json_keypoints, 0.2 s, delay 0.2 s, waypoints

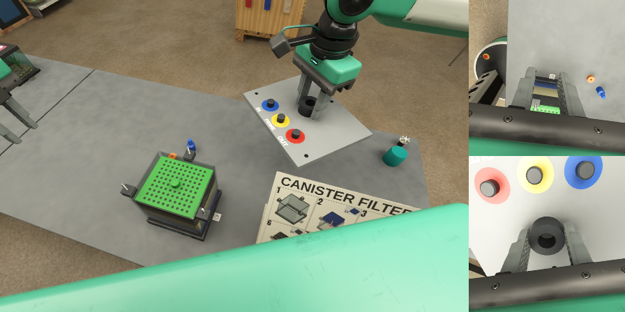R 434 -234 312, -1 -1 -100, 97 25 -1, 42. L 471 330 317, -1 1 -100, 88 -48 -1, 28. Base. Camera 125 -14 634, 55 -11 -83, -19 -98 0
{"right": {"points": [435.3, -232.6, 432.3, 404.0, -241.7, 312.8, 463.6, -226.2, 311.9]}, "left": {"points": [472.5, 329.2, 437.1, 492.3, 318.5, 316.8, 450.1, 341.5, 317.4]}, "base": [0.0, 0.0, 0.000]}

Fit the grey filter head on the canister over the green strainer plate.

{"right": {"points": [402.8, -125.6, 456.6, 382.3, -141.8, 336.8, 421.6, -110.5, 336.4]}, "left": {"points": [471.4, 328.9, 437.0, 491.6, 318.3, 316.8, 449.4, 341.4, 317.3]}, "base": [0.1, -0.1, 0.000]}
